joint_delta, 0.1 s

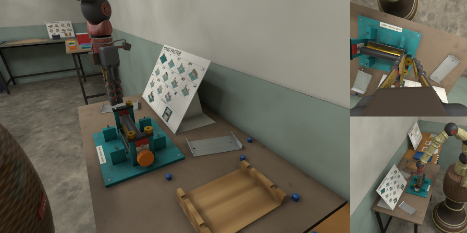R joints -38 8 40 100 1 32 -165, 409 299 157, 0 0 -100, -39 92 0, 23. Torso joints 272. Base. Camera 388 -384 433, 30 82 -49, 93 -36 -3

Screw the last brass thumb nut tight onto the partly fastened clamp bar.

R500503503500500495500491 B500500500
